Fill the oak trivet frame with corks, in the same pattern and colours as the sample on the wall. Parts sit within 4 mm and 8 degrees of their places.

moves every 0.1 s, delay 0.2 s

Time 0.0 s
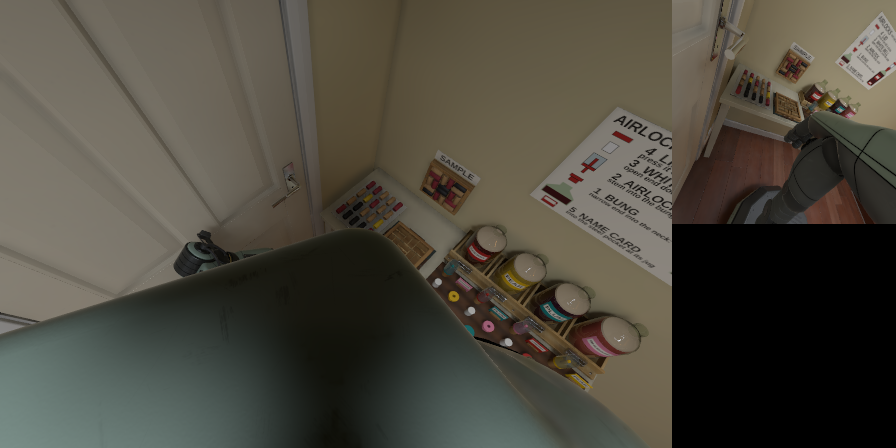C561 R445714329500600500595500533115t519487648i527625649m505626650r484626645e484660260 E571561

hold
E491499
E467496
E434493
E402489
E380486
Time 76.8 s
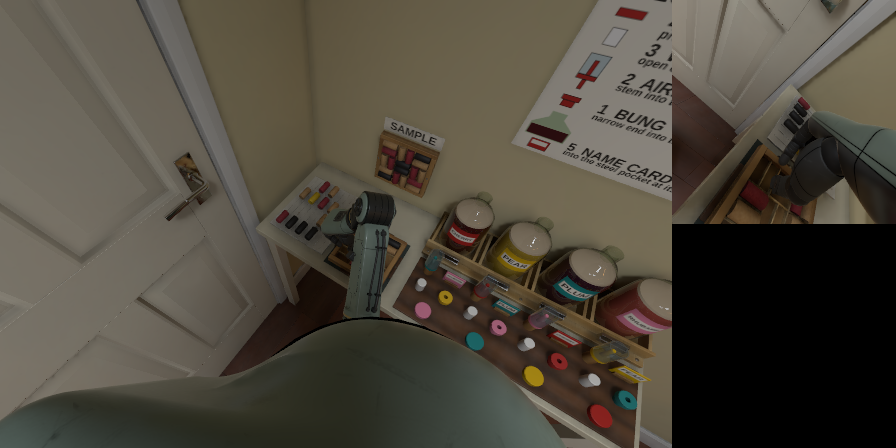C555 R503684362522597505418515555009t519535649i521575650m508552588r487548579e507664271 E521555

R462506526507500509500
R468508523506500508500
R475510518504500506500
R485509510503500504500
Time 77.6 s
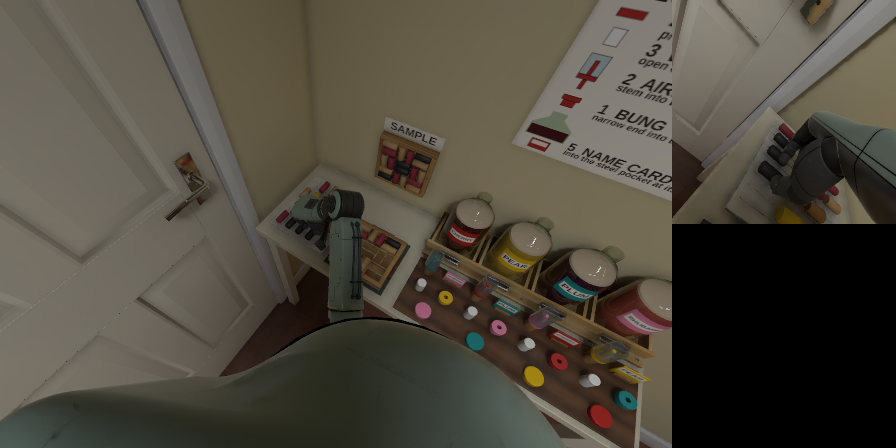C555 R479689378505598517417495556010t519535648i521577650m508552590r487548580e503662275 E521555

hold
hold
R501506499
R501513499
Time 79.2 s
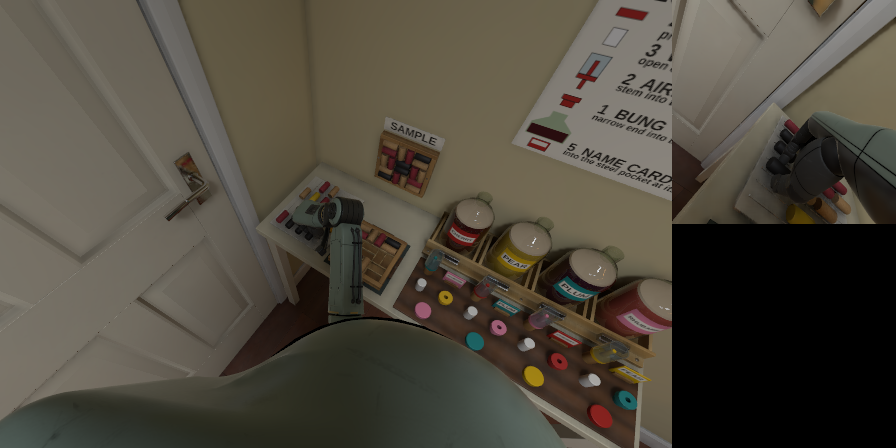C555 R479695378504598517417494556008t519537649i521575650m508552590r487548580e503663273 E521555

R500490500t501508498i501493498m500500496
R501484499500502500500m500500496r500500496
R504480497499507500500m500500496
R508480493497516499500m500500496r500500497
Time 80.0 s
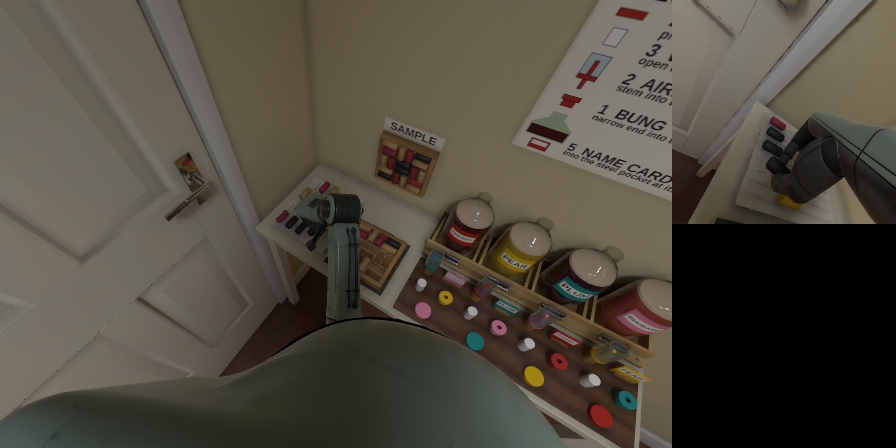C555 R484684374509599511436497577007t520538648i521575650m508553580r487549572e503664271 E521555

R516500488495530498500m500501497r500501497
R516500488495530498500
R516500488495529498500
R517500488495529498500r500501499
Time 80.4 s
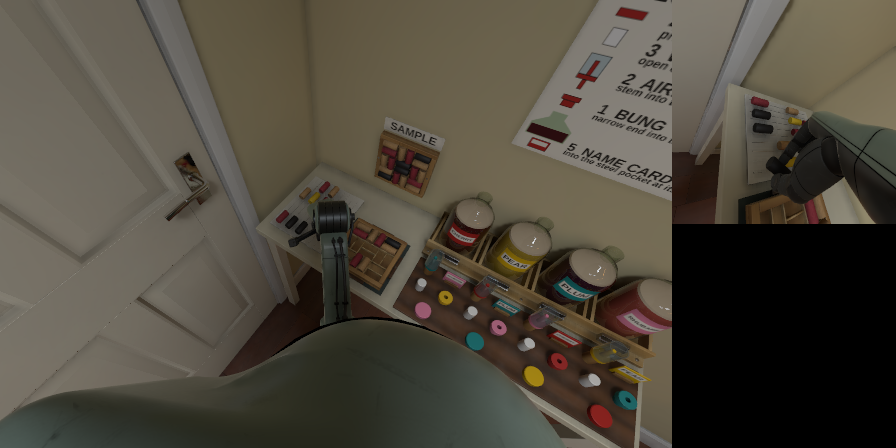C555 R491684368512599498476505597007t520538648i521575650m508553577r487550569e501665266 E521555

R517500488495529499500
R516500488495529499500
R516501488495528498500
R514503490495524498500
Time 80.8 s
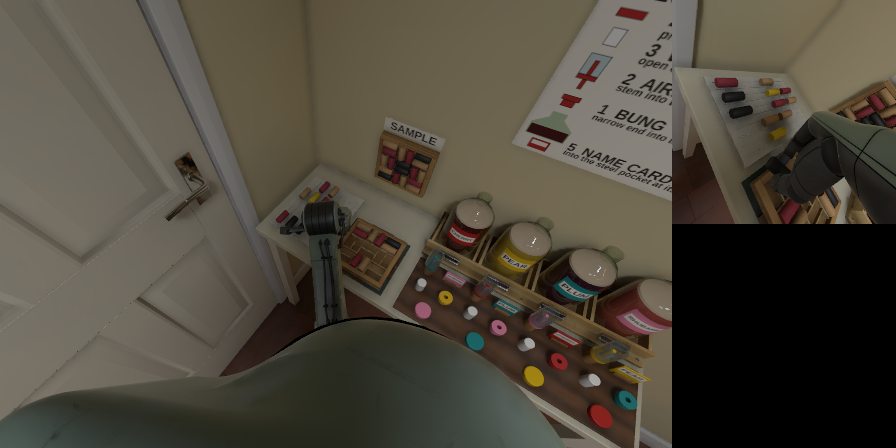C555 R498684362510599486521512597007t520538648i521575650m508554576r487551568e500665265 E521555

R511506492496519499500
R507510495497512499500
R504512497498507499500
R502512498
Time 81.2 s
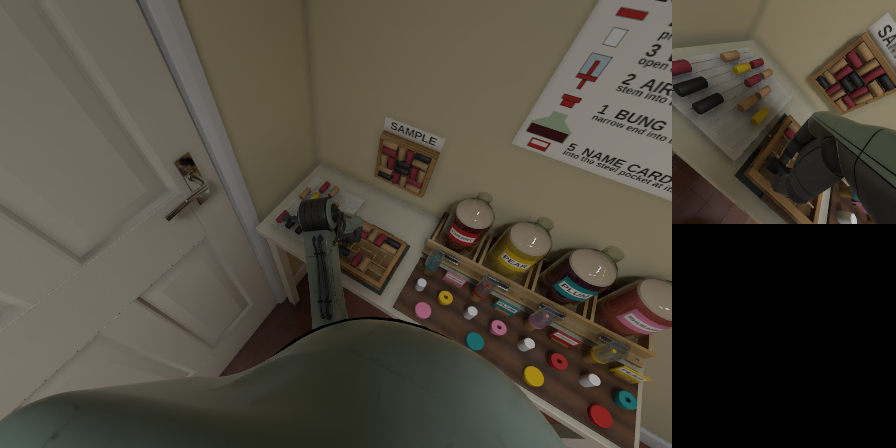C555 R504686358505597478552516584007t520538648i521575650m508554576r487551567e499664267 E521555

R500511499
R500507500
R500504500
hold
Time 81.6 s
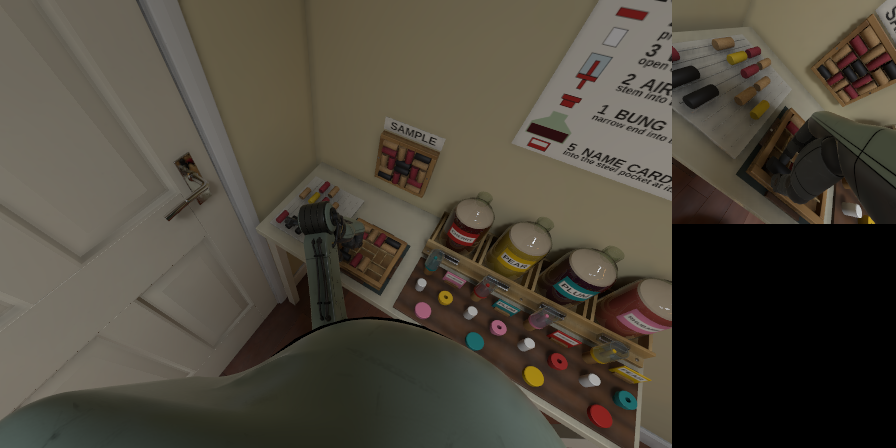C555 R504690357504597477555517582007t520538648i521575650m508554576r487551567e500665266 E521555

hold
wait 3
R500501500t500503499i500497499
R500502500t500499500i500499500
R500502500i500501500
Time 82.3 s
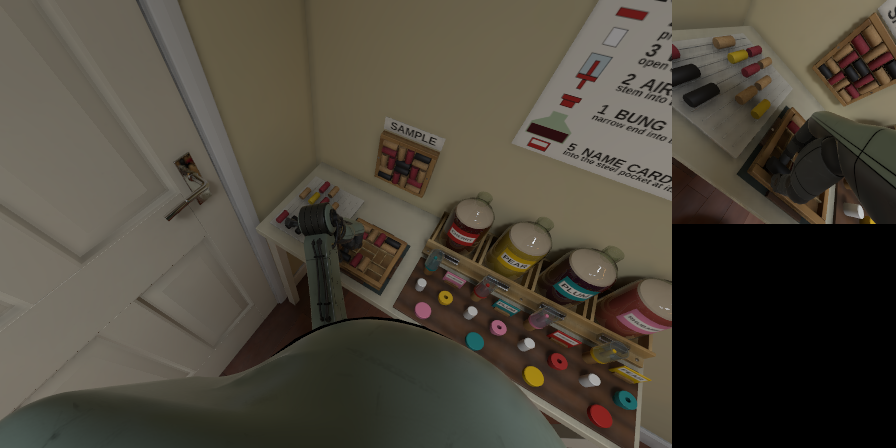C555 R504691357504597477555517582007t520538648i521575650m508554576r487551567e500665266 E521555

R500502500
Rt500499500i500501500
Ri500501500
Rt500498500i499502500
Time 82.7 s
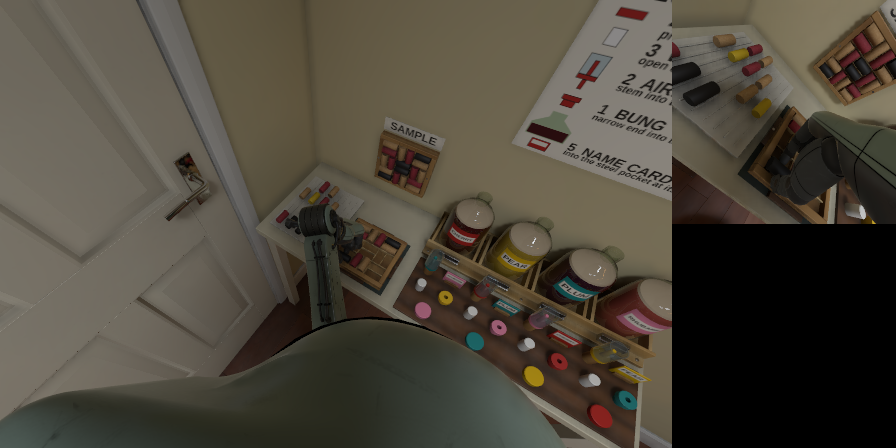C555 R504692357504597477555517582010t519536648i521576650m508554576r487551567e500665265 E521555

Rt500499500
Rt500498500i500501500m500498504r500498505
Rm500499509r500497508
R500499500t500501500i500499500m499499513r500498512
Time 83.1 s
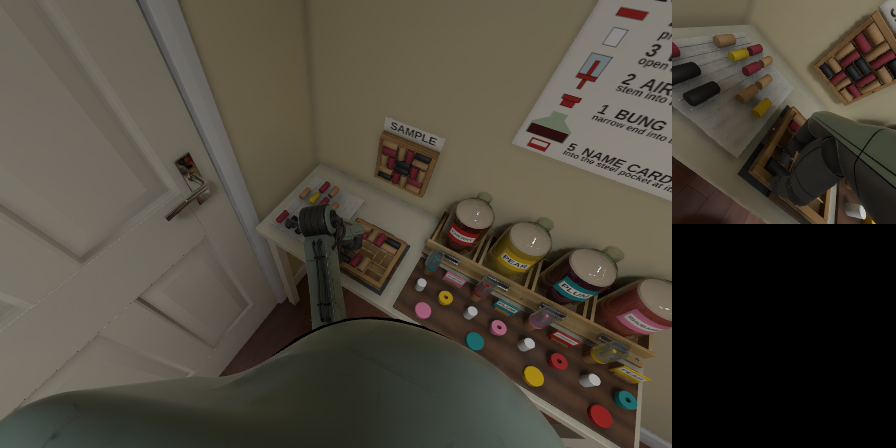C555 R504692357504597477555517582012t519535648i520578650m508554576r487551568e500665265 E521555

R500496500t500504499i500497499m499500509r500499507
R499492501t500501500i500499500m500501505r500500504
R497488504500497500500t500501500i500498500
R495486510500493500500t501504499i501495499m500500498r500500498
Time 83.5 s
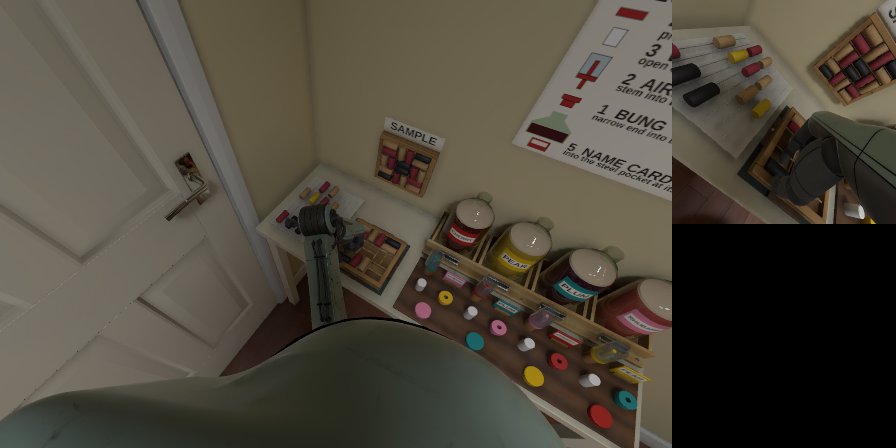C555 R504691357504597477555517582009t519536648i521577650m508552589r487548579e500665265 E521555

R488486523501484500500t501506499i501493499m500500496r500500496
R481488535501476500500t500499501i500501501m500500501r500500501
R477493540502471500500i499504501
R477497542502470501500m500500503
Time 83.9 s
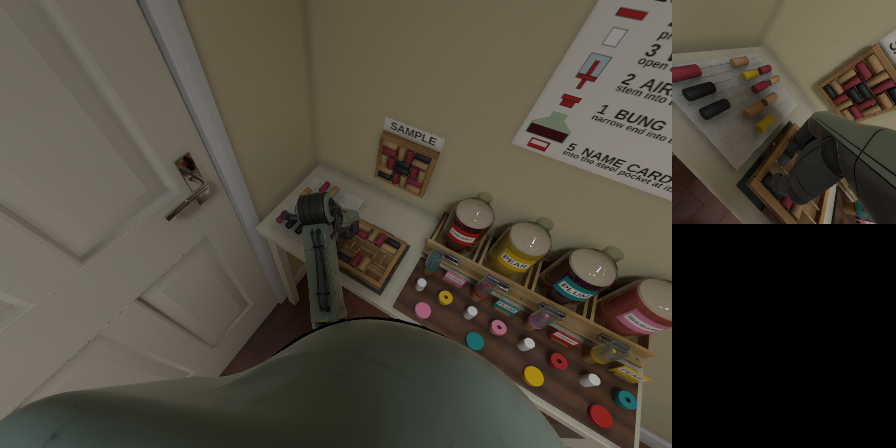C555 R500685364509597479540516590003t520540647i522572649m508552586r487548576e499664271 E521555

R477499542502469501500t500498500
R477500542503469501500
R477500543503469502500
R477500543503470502500
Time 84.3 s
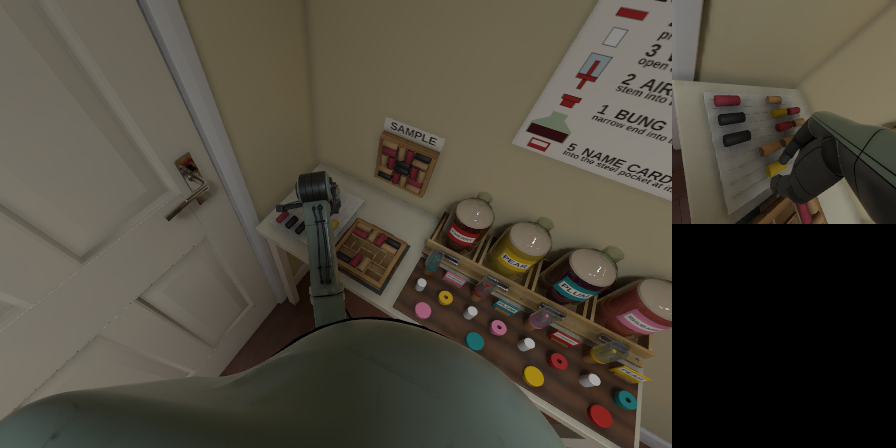C555 R490684383517598486495515599010t519536649i521576650m508553590r487548580e497659283 E521555

R477500542504470502500
R478501541504470502500
R480503539503472501500
R482505536503474501500
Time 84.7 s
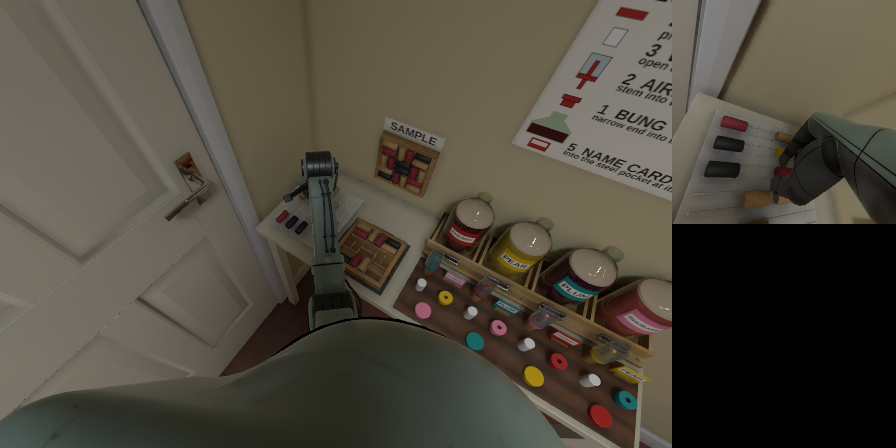C555 R480684402519598498451512586010t519535649i521576650m508553590r487548580e497652297 E521555

R484508530502478502500
R487510524502482502500
R491508516502488501500
R496505508501494501500
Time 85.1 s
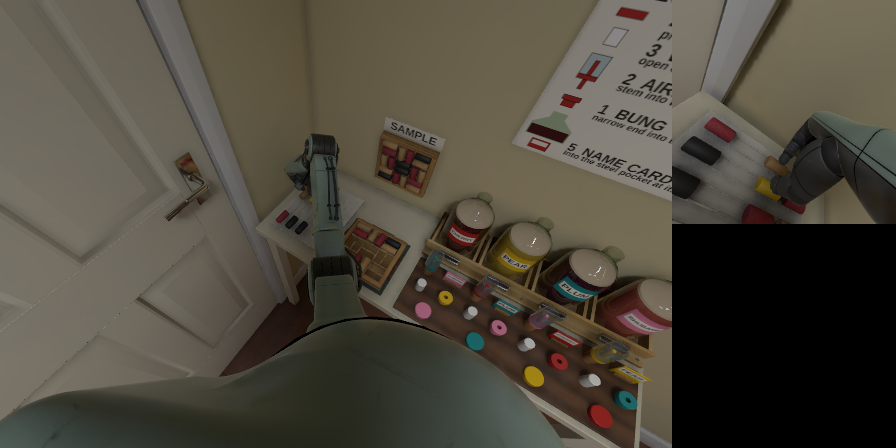C555 R473687417518598506423510563010t519535649i521576650m508553590r487548580e497641312 E521555

R499503502
R500501501501499501500
hold
R500500500
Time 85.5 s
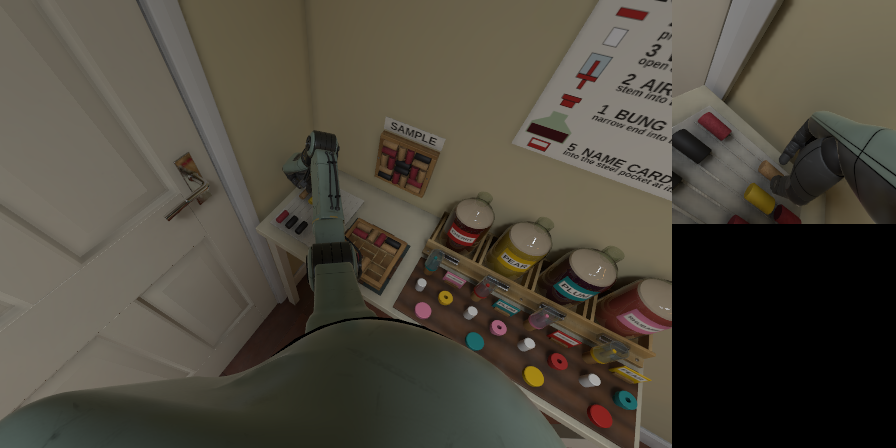C555 R471689421516598509418508556010t519535649i521576650m508553590r487548580e497636318 E521555

hold
hold
R500507500
R500513500
R500513499
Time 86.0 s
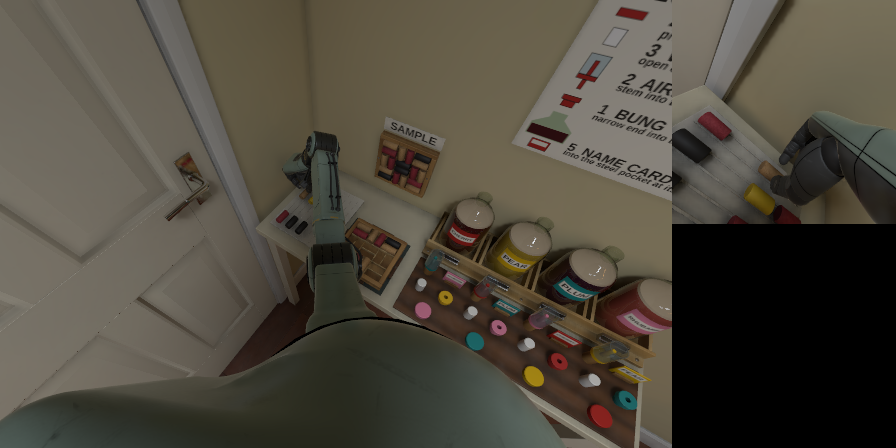C555 R471689421516598510418508556010t519535649i521576650m508552590r487548580e497636317 E521555

R500510499
R500506500
hold
hold
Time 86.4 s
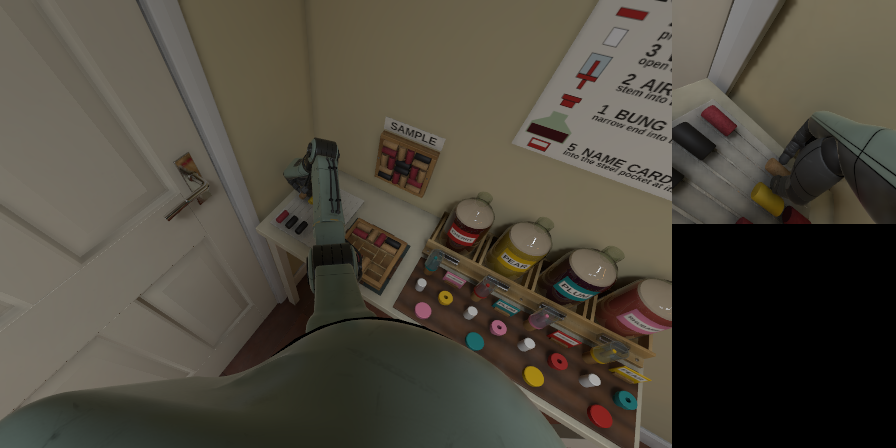C555 R471694421516598509418508556010t519535649i521576650m508553590r487548580e497636317 E521555

hold
Rt500503500i500498500
Rt500505500i500496500
R500501500t500505500
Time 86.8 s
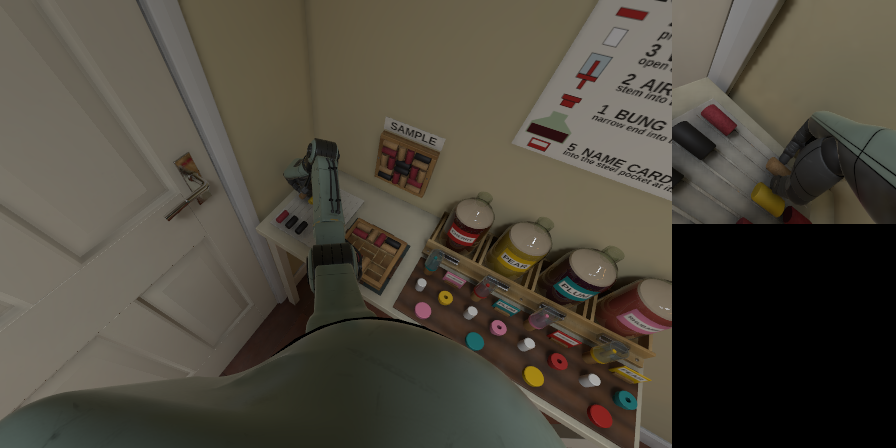C555 R471695421516598510418508556010t519535649i521576650m508552590r487548580e497636317 E521555

Rt500502500i500499500
Rt501505498i501496498m500500498r500500498
R500500500t501508498i501493498m500499496r500500496
R500496500
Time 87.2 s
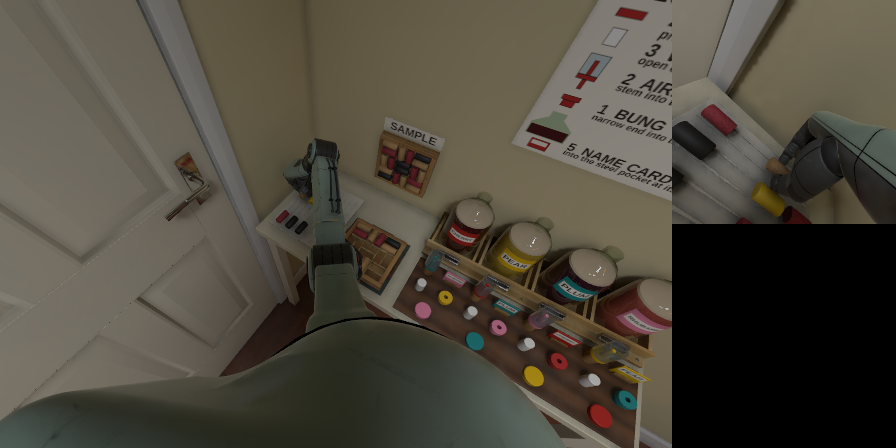C555 R471695421516598510418508556008t519537649i521575650m508552589r487548580e497636317 E521555

R500490499500501499500t501508498m500500496r500500496
R502484496500503499500i501493498m500500496r500500497
R505480492499506500500m500500496r500500497
R510482484498513500500m500500496r500501497
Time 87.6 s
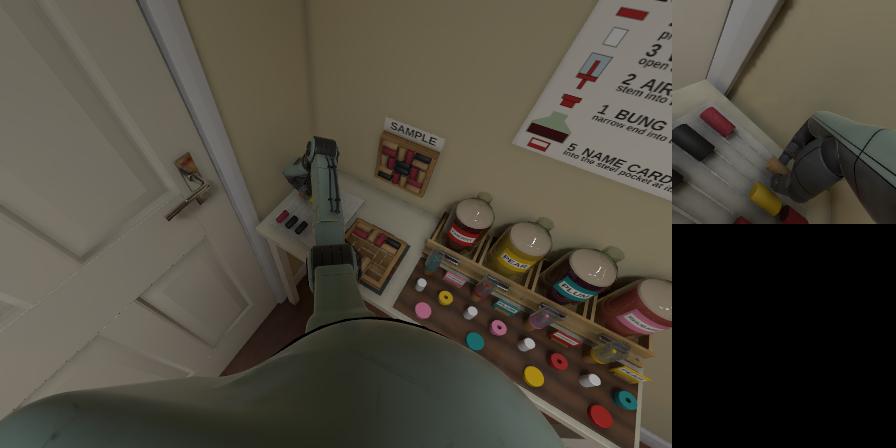C555 R471692421517598510418508557006t520538649i521574650m508552585r487549575e497636317 E521555

R515485476497519500500
R519491470497523499500m500500496r500501497
R522496467497526499500
R523500465496528499500m500500497r500501497
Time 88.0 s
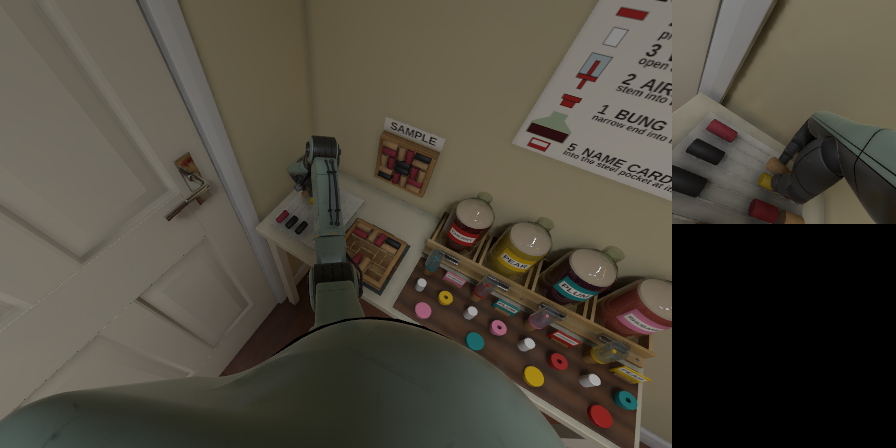C555 R476684412518598503433509573006t520538649i521574650m508552580r487549572e497643310 E521555

R523501465495528499500
R523501465495528499500m500501498r500501498
R524501464496529498500
R524500464496529498500
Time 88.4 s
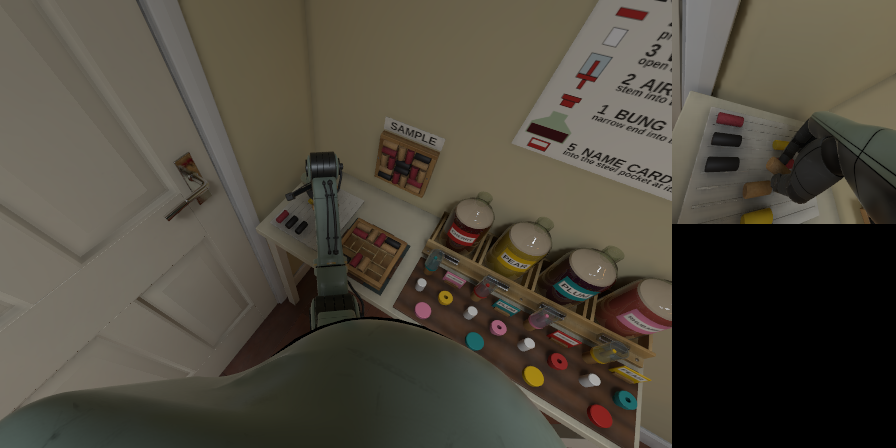C555 R486684397517598491469514594006t520538649i521574650m508552577r487550568e498653296 E521555

R524500464495528499500
R524501465495528499500
R524501465495528498500
R523502466496527498500
